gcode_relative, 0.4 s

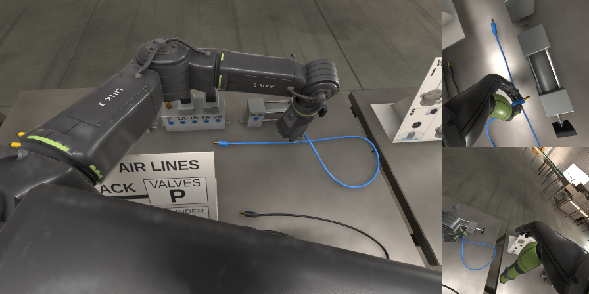R 364 -331 485, 0 0 -100, 100 0 0, 96, tips 15 -12 123, 21 106 124, 4 106 125, -13 107 122, -28 104 102. L 455 -151 76, 37 -56 -74, 37 -64 67, 9, tips 15 -34 124, 23 -58 126, 7 -59 125, -10 -42 56, -22 -41 51. Base. Head 12 62. Camera 86 10 563, 46 10 -88, 21 -98 0

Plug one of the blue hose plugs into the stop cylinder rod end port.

T2 G91 G1 X12.6 Y-12.3 Z-16.8 A-5.7 B-2.9 C-10.0 S0.0
